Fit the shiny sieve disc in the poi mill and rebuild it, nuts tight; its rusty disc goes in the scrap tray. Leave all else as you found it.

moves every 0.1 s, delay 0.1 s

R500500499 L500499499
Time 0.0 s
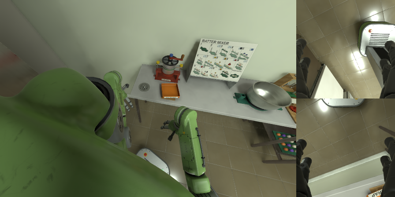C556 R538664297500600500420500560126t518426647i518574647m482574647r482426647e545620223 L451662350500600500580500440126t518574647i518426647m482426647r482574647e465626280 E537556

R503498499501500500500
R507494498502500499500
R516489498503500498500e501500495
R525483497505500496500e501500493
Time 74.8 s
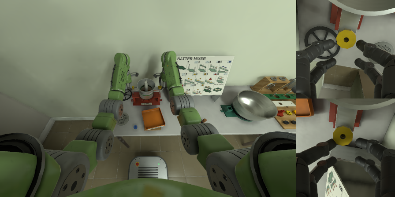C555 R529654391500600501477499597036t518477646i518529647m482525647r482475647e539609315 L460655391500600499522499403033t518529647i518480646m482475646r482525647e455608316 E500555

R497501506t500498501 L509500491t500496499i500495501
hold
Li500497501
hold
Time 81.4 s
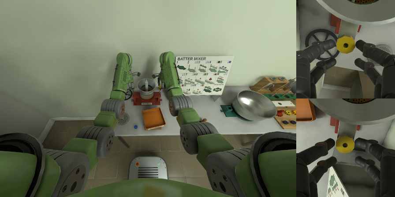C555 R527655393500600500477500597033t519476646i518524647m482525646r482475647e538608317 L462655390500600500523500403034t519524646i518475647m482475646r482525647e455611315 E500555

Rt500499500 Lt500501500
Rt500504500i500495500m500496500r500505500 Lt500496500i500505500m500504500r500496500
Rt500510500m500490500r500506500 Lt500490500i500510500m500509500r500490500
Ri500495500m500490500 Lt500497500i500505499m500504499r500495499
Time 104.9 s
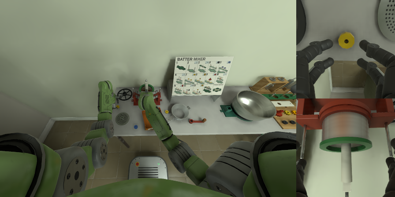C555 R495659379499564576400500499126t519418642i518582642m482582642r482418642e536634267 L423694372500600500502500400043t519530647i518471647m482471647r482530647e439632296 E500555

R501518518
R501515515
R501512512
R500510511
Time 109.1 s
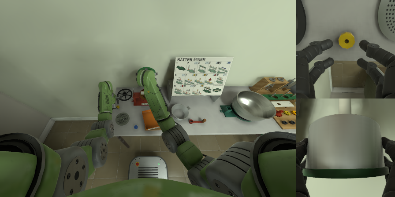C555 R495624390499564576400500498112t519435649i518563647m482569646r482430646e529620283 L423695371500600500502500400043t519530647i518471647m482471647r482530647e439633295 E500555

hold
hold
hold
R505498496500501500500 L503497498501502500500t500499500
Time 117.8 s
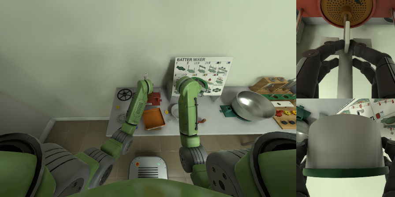C555 R573623362553564555428500569112t518435649i518563648m482570646r482430646e546625263 L494645387501574567400500501000t519509646i518493646m482483646r482518646e465635285 E500555

Rt499534502i501442494m501473506r501531506 L499455499
Ri501442494m501473506r501531506 L499457498
Ri501442494m501473506r501531506 L500465498
Rt499533502i501442494m501473506r501531506 L500476499
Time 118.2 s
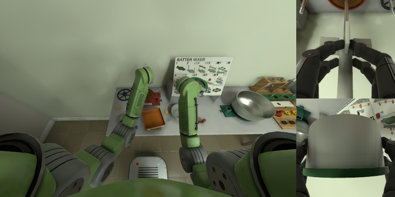C555 R573623362553564555428500569112t519435649i518563648m482570646r482430646e546625263 L494625387501574567400500501000t519509646i518493646m482483646r482518646e468628291 E500555

Ri501442494m501473506r501531506 L499487499
Ri501442494m501473506r501531506
Rt499534502i501442494m501473506r501531506
Ri501442494m501473506r501531506
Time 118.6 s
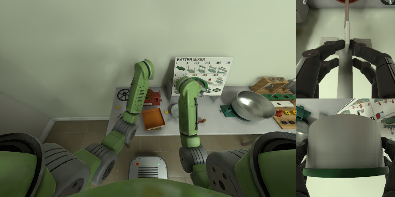C555 R573623362553564555428500569112t519435649i518563648m482570646r482430646e546625263 L494622387501574567400500501000t519509646i518493646m482483646r482518646e469626293 E500555

Ri501442494m501473506r501531506 L499498498
Ri501442494m501473506r501530506
hold
L497499497500499500500
L493499494499499501500
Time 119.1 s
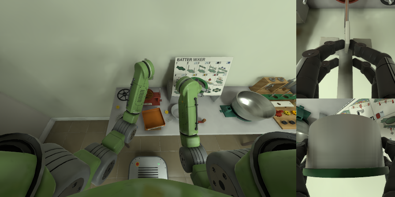C555 R573623362553564555428500569112t519435649i518563648m482570646r482430646e546625263 L494621387501574567400500501000t519509646i518493646m482483646r482518646e469626293 E500555

L486499488498498501500
L478502482496497502500
L471509477495497503500
L466518474495496503500
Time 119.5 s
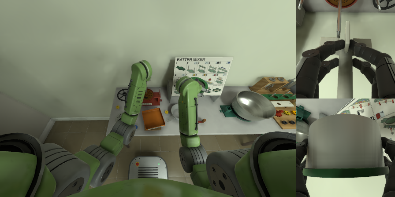C555 R573624362553564555428500569112t519435649i518563648m482570646r482430646e546625263 L487623382497577564400498498000t519509646i518493646m482483646r482518646e465628289 E500555

L465526474495495503500
L468532477496495502500
L471538480497496502500
L475542483499496501500
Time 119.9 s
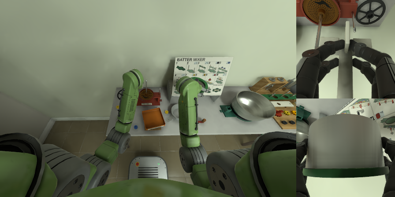C555 R573623362553564555428500569112t519435649i518563648m482570646r482430646e546625263 L473635372490581558401494492000t519509646i518493646m482483646r482518646e458636278 E500555

L478544486500496500500
L481545488501496500500t499481489r500474488
L484547490502497500500
L486548492503497499500
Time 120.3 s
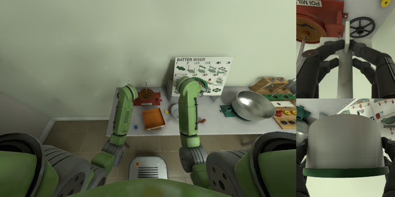C555 R573623362553564555428500569112t519435649i518563648m482570646r482430646e546625263 L463658366487580558401494486000t518509646i518493646m482483646r482518646e453644264 E500555

L489549493504497498500
L491550495505498498500
L493548497505498498500
L496543498505498498500
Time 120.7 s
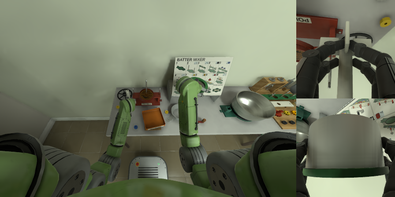C555 R573623362553564555428500569112t519435649i518563648m482570646r482430646e546625264 L458680364487577562402498482000t518509646i518493646m482483646r482518646e449648252 E500555

L498535498504499499500
L499526498502499499500
L500518499
L500512499501500500500
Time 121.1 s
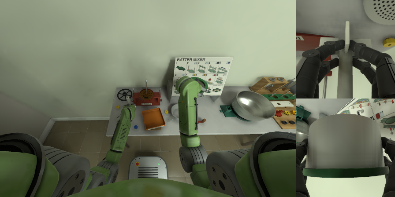C555 R573623362553564555428500569112t519435649i518563648m482570646r482430646e546625264 L458693364487575565402500480000t518509646i518493646m482483646r482518646e449648249 E500555

L500507499
Rr501529506 L500503499
Lt500490495i500514493m500514495r500486495
Lt499500500i500501500m500501500r500499500
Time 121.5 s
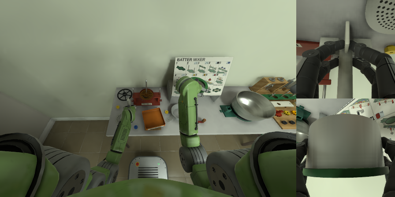C555 R573623362553564555428500569112t519435649i518563648m482570646r482430645e546625264 L458695364487575565402500480002t518510646i518492647m482482646r482519646e448649248 E500555

Lt500501500i500499500m500499500r500501500
Lt500501500i500499500m500499500r500501500
Lt500501499i500498499m500499499r500501499
Lt500502500i500498500m500498500r500502500
Lt500512500i500486500m500491500r500509500
Lt500517500i500481500m500485500r500514500
Lt500515500m500488500r500511500
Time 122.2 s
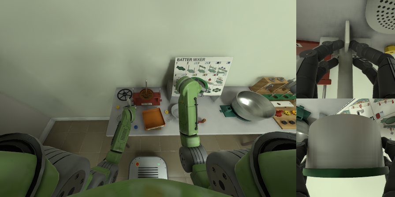C555 R573623362553564555428500569112t519435649i518563648m482570646r482430645e546625264 L458695364487575565402500480017t518518646i518485647m482476646r482525646e448649248 E500555

Lm500494500r500505500
Lm500500501r500499500
Lm500503500r500497500
Lm500503500r500497500
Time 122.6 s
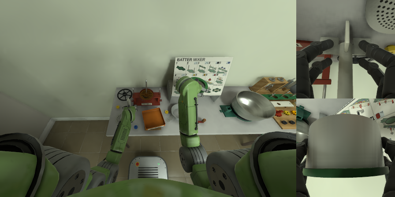C555 R573623362553564555428500569112t519435649i518563648m482570646r482430645e546625264 L458695364487575565402500480042t518529646i518471646m482468647r482531646e448649248 E500555

hold
hold
L500496495
L501492490
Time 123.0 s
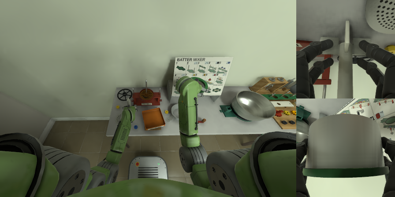C555 R573623362553564555428500569112t519435649i518563648m482570646r482430645e546625263 L458694363487575565402500480042t518529646i518471646m482470646r482530646e448649248 E500555

L503486484500501500500
L506481481500502500500
L515476482499505501500
L525472488499508502500
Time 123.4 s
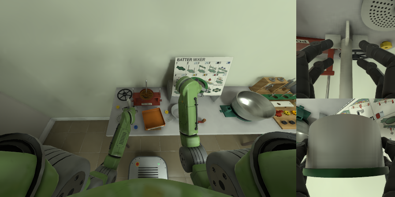C555 R573623362553564555428500569112t519435649i518563648m482570646r482430645e546625264 L462686357489575565401499484042t518529646i518471646m482470646r482530646e447648242 E500555

Rt500534502r501528506 L533472501498511502500
L536473514498513502500
L535474526498513501500
L531476533497513500500
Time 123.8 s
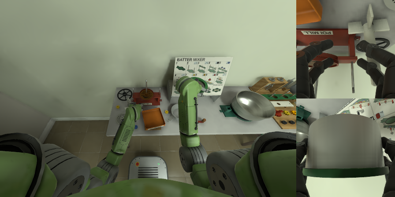C555 R573623363553564555428500569112t519435649i518563648m482569646r482430645e546625264 L477675362498576564400496502042t518529646i518471646m482470646r482530646e450647253 E500555

L527477537497514499500
L523478538498514498500
L520481535499512498500
L516483529499510498500
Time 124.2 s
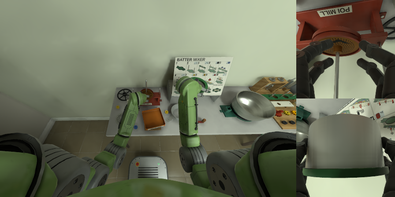C555 R573623362553564555428500569112t519435649i518563648m482569646r482430645e546625263 L488666378512579561402498521042t518529646i518471646m482470646r482530646e457643272 E500555

L511488519500507498500
L507493511500505499500
L503497504
hold
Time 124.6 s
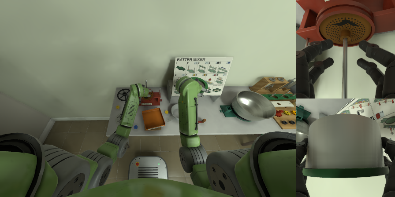C555 R573623362553564555428500569112t519435649i518563648m482569646r482430645e546625263 L492663385518579559404500529042t518529646i518471646m482470646r482530646e458640279 E500555

L499499498
hold
L499500499
L500503502
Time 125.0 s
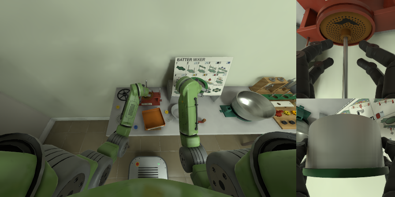C555 R573623362553564555428500569112t519435649i518563648m482569646r482430645e546625263 L492663385518579559404500529042t518529646i518471646m482470646r482530646e458640279 E500555

Rt499535502r501527506 L501507506
L503512510
L504517513
L504517513
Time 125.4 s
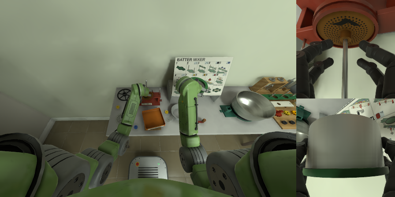C555 R573623362553564555428500569112t519435649i518563648m482569646r482429645e546625263 L493668389518579559404500529042t518529646i518471646m482470646r482530646e459639282 E500555

L503513511
L503510508501501499500
L502508505
L500503503
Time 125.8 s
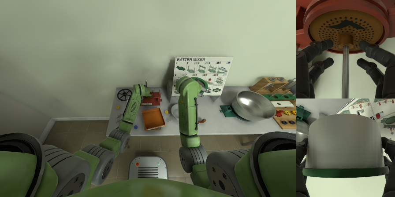C555 R573623362553564555428500569112t519435649i518563648m482569646r482429645e546625263 L495674394519579559405500530042t518529646i518471646m482470646r482530646e460639284 E500555

Rt498534502m501473505r501527505
Ri501442494m501473505r501527505
Ri501442494m501473505r501527505 Lt500498500i500502500m500502500r500498500
Rt499534502i501442494m501474505r501527506 Lt500492500i500508500m500508500r500492500
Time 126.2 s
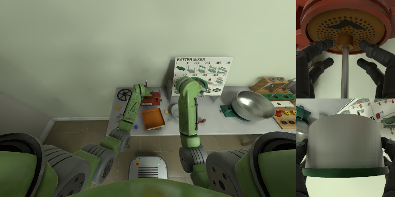C555 R573623362553564555428500569112t519435649i518562648m482568646r482430645e546625263 L495674394519579559405500530040t518528646i518472646m482471646r482529646e460639285 E500555

Rm501474505r501526506 Lt500489500i500512500m500511500r500488500
Lt500489500i500512500m500511500r500488500
Lt500490500i500510500m500511500r500489500
Lt500495498i500509497m500509497r500492497
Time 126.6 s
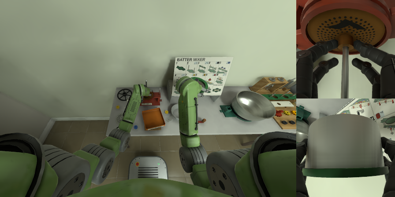C555 R573623362553564555428500569112t519434649i518562648m482568646r482429645e546625263 L495674394519579559405500530021t518518647i518482647m482482646r482517647e460639285 E500555

Lt500485493i500523489m500520490r500480490
Lt500476487i500536479m500530482r500470481
Lt500474486i500536478m500527483r500472483
Lt500473486i500538478m500523487r500476486
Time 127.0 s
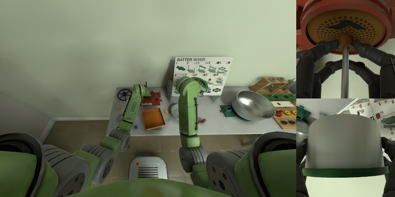C555 R573623362553564555428500569112t519434649i518562648m482568646r482429645e546625263 L495674394519579559405500530017t518517645i518484646m482495640r482505640e460639284 E500555

Lr500477487
L500494498
L500489498
L499484499
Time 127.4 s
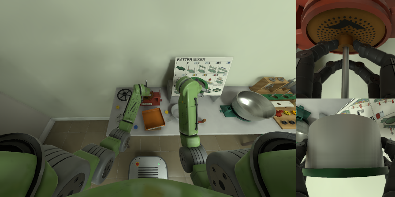C555 R573623362553564555428500569112t519434649i518562648m482568646r482429645e546625263 L495672394519579559405500530017t518516645i518484646m482495641r482505641e460638284 E500555

L499481499
L499473498
L500467498
L499462498
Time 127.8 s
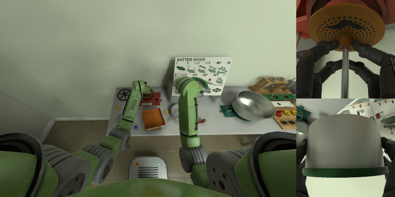C555 R573623362553564555428500569112t519434649i518562648m482568646r482429645e546625263 L495660394519578559405500530017t518517645i518484646m482495641r482505641e461636286 E500555

L499459498
L499457498
L499457498
L499456498
